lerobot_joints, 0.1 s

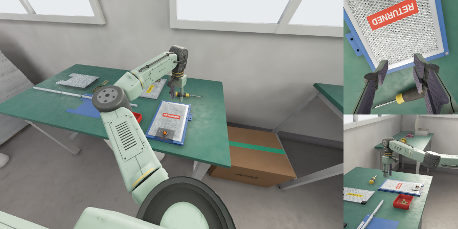R joints -54 99 83 83 -99 -98 -10, 785 115 88, -1 -1 -100, 35 94 -1, 46. Torso joints 561. Base. Head 13 47. Camera 233 18 531, 67 16 -73, 23 -97 0
{"j1.pos": -54.1, "j2.pos": 99.0, "j3.pos": 83.1, "j4.pos": 83.3, "j5.pos": -98.9, "j6.pos": -98.1, "j7.pos": -9.7, "grip.pos": 39, "t1.pos": 561.4, "forward.pos": 0.0, "left.pos": 0.0, "turn_left.pos": 0.0, "pan.pos": 13.3, "tilt.pos": 46.9}

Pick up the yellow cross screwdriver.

{"j1.pos": -47.6, "j2.pos": 99.0, "j3.pos": 83.9, "j4.pos": 72.6, "j5.pos": -97.0, "j6.pos": -98.3, "j7.pos": 14.2, "grip.pos": 39, "t1.pos": 560.5, "forward.pos": -0.1, "left.pos": 0.0, "turn_left.pos": 0.0, "pan.pos": 13.3, "tilt.pos": 46.9}
